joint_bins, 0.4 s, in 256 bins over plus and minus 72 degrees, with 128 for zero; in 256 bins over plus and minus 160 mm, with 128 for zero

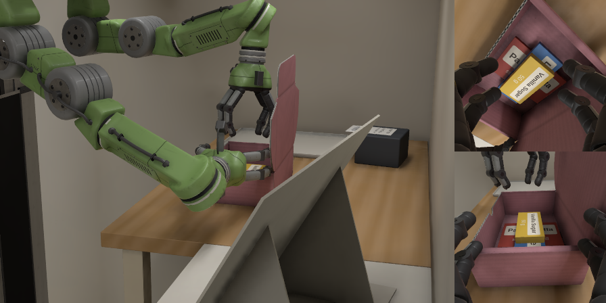R joints 21 15 41 16 131 -138 32, 534 -122 99, 1 100 -9, 100 -1 0, 112, tips 18 -65 147, 18 64 147, -18 63 146, -18 -65 146. L joints -14 -6 85 28 61 -138 -71, 511 55 118, -5 -13 -99, 77 63 -12, 66, tips 19 41 146, 18 -41 146, -18 -41 147, -18 41 146. Torso joints 706. Base. Camera 867 -1422 464, -25 93 -25, 97 26 0

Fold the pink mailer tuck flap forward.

128 127 129 128 128 128 129 228 128 128 128 128 128 128 128 128 128 128 128 128 144 122 132 134 149 123 185 135 128 128 128 128 128 128 128 128 128 128 128 128 126 128 128 128
